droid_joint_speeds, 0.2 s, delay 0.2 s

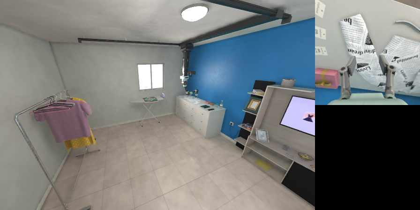R joints 4 18 92 0 -110 -21, 440 -31 970, 0 0 -100, -30 96 0, 62. Torso joints 419. Base. Camera -1728 -2541 1938, 32 88 -36, 94 -34 -2

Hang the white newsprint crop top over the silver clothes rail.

[0.15, -0.11, -0.04, -0.03, 0.17, -0.89, 0.35, 0.000, 0.000, 0.000, 0.00]
